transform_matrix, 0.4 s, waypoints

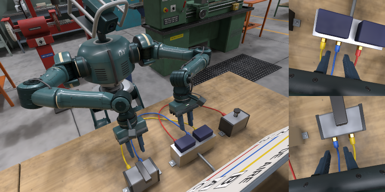R 542 -53 84, 26 2 -97, 10 -100 0, 33. L 521 180 84, 25 1 -97, 8 -100 1, 33. Base. Camera 938 -144 632, -75 28 -59, 41 91 -9
right matrix: 0.961 0.097 0.261 0.542 0.094 -0.995 0.025 -0.053 0.262 0.001 -0.965 0.084; gripper: 0.033
left matrix: 0.964 0.085 0.251 0.521 0.084 -0.996 0.015 0.180 0.251 0.007 -0.968 0.084; gripper: 0.033
base: 0.000 0.000 0.000

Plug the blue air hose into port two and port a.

right matrix: 0.961 0.089 0.261 0.500 0.085 -0.996 0.023 -0.070 0.262 0.000 -0.965 0.160; gripper: 0.047
left matrix: 0.963 0.084 0.254 0.476 0.083 -0.996 0.015 0.190 0.255 0.007 -0.967 0.158; gripper: 0.047
